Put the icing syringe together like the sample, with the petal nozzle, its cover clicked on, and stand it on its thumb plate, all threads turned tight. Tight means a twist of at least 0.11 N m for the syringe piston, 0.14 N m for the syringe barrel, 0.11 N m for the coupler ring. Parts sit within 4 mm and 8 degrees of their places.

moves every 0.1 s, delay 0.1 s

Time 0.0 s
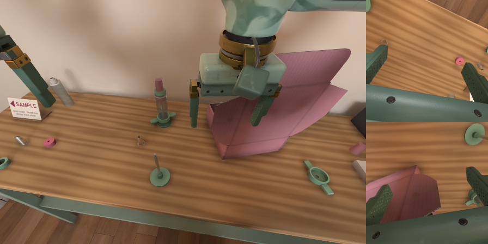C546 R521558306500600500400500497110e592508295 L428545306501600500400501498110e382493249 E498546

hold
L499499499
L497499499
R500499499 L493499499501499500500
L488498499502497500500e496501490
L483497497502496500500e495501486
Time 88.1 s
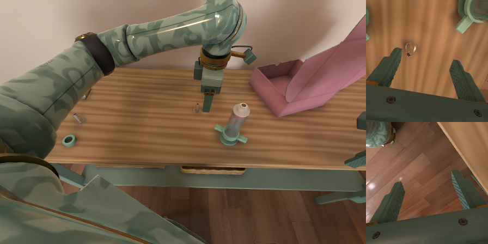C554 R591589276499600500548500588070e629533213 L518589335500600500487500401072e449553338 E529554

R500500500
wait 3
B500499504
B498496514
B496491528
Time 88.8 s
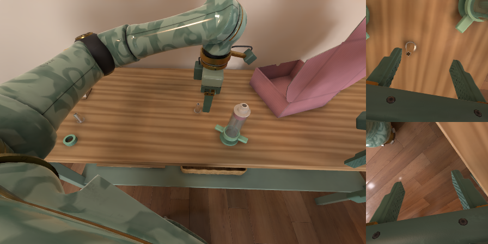C554 R591589276499600500548500588070e629533213 L518589335500600499487499401072e449553338 E529554

B495486542
B495482554
L500500500 B494480563
B493478569
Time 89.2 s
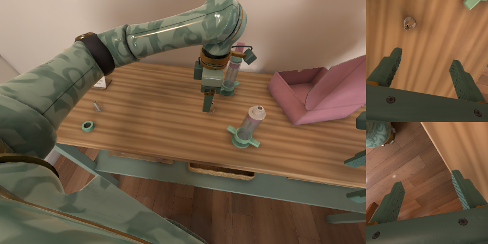C554 R591589276499600500548500588070e629533213 L518589336500600500487499401072e449553338 E529554

B493477571
B493478569
B493480563
B494482555
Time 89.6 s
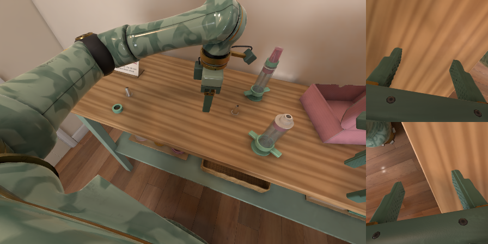C554 R591589276499600500548500588070e629533213 L518589336500600500487499401072e449553338 E529554

B495486544
B497491530
B498495515
hold
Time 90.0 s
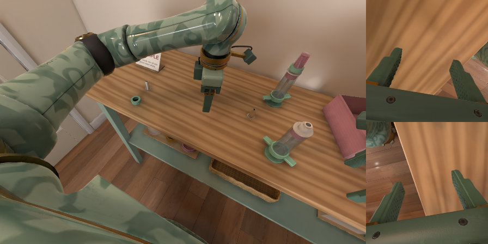C554 R591589276499600500548500588070e629533213 L519589336500600499487499401072e449553338 E529554

hold
hold
hold
R505499490 L489500507500490500495
R511499478 L476501516501478500487
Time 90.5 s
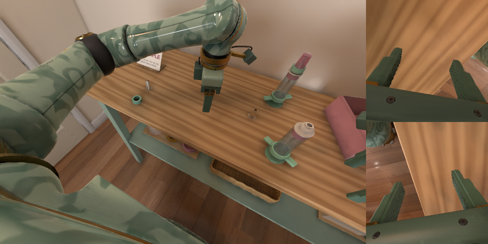C554 R592589275499600500548500588070e629533211 L518589336500600499489499401072e447553338 E529554

R516499468 L464503525501467500500
R520499462 L456504530500460500492
R522500459 L452504533500456500500
R522500459 L451504534501455500494
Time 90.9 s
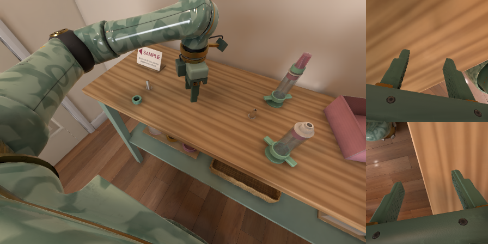C554 R600589261499600501548500588070e629535191 L502590348500600500541500409051e430550337 E529554

R518499466 L451504534501455500500
R513499475 L451504534500455500500
R507500486 L451504534500455500500
L453504532501457500500
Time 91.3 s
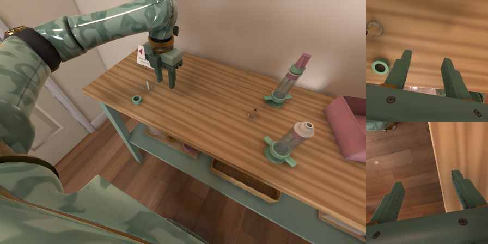C554 R607589248499600501548500588070e626537177 L480592363500600500590500456045e414547332 E529554

L461503526501465501500
L472502520500474501500
L485501511500486500500
hold
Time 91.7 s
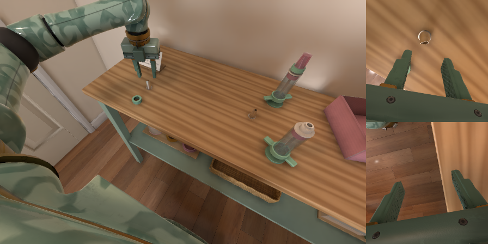C554 R607589247500600500548500588070e626537177 L465594373500600499600500504045e409546329 E529554

hold
hold
L502512502
L502525505
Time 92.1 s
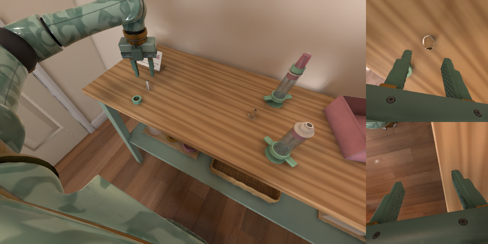C554 R607589248500600500548500588070e626537177 L465594374500600500600500504045e409547330 E529554

L501531504
L501530501
R500499499 L500522499
L500512499
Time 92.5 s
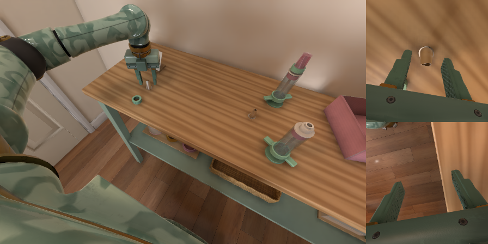C554 R607589247500600500548500588070e626537177 L466607375500600499600500504045e410553329 E529554

L500505499
hold
hold
hold
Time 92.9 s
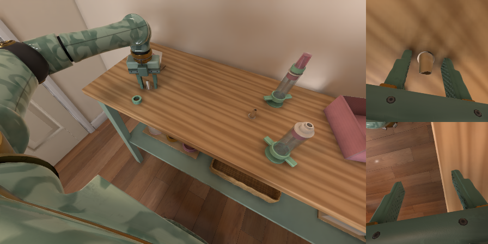C554 R607589247500600500548500588070e626537177 L466610375500600500600500504045e410553329 E529554

hold
L500500500500500500460
L500500500500500500460
L500499499500500500460
L499499499500500500480
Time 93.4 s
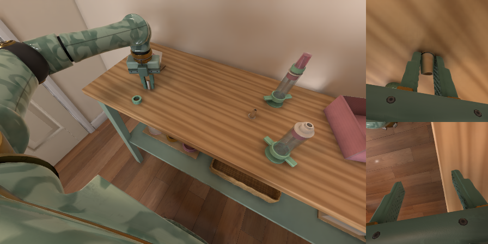C554 R607589247500600500548500588070e626537177 L466610375500600500600500504020e410553329 E529554

L500497500
L502488499500501500500
L505477496500504500500
L515471489500509500500
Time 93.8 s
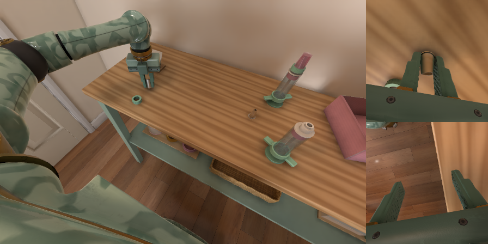C554 R607589247500600500548500588070e626537177 L467605374500600500600500502020e410551329 E529554

L526471481500515500500
L537475474500522501500
L544480469499526500500
L547482467499528500500
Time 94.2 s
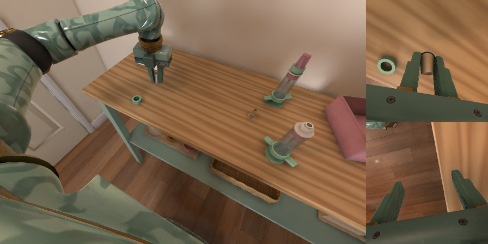C554 R607589247500600500548500588070e626537177 L482594364500600500596500471020e417548333 E529554

L547482466499528500500
L546483466500528500500
L546483467500528500500
L547482467499528499500
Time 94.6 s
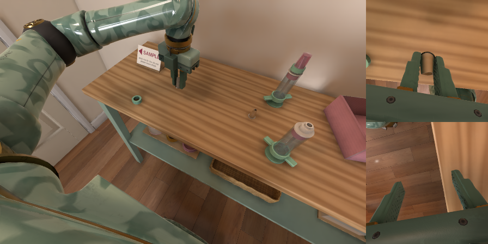C554 R607589247500600500548500588070e626537177 L502586349499600501575501433020e433545338 E529554

L547483466499528499500
L546483466500527500500
L546482467500528500500
L546483467499528500500
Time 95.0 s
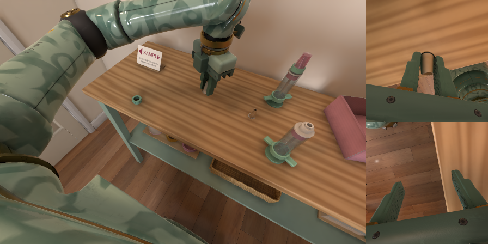C554 R607589247500600500548500588070e626537177 L523579335499600500540501408020e453541339 E529554

L547483466499528499500
L546482467500527499500
L546482467500527499500
L546483466500528499500
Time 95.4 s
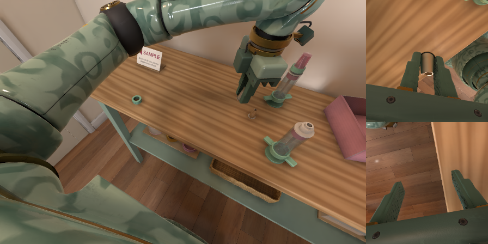C554 R607589247500600500548500588070e626537177 L543571320499600500498500400020e476537333 E529554

L545484467500528499500
L542487470501525499500e543492473
L535492475501521499500
L524499483500514499500
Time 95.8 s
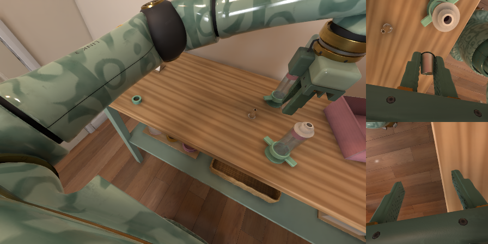C554 R607589247500600500548500588070e626537178 L562566307499600500460500408020e495534321 E529554

L513504491500508499500
L505504497e504501497
hold
hold
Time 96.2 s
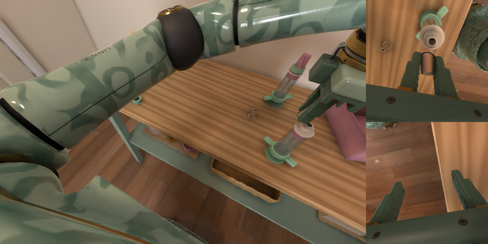C554 R607589247500600500548500588070e626537177 L565567304500600500454500411020e498535319 E529554

hold
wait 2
L499499501
hold
hold
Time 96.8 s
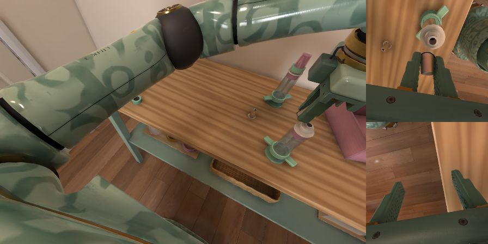C554 R607589247500600500548500588070e626537177 L565567304500600500454500411020e498535319 E529554

hold
L509501493
L517503487
L513506490
L504507496
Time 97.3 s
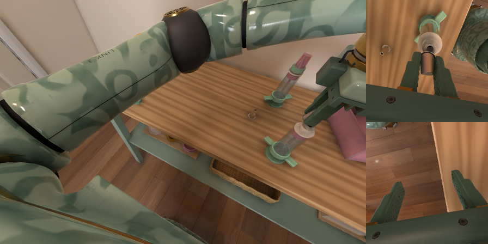C554 R607589247500600500548500588070e626537177 L570568301500600500454500411020e503535315 E529554

L499504500
hold
hold
hold
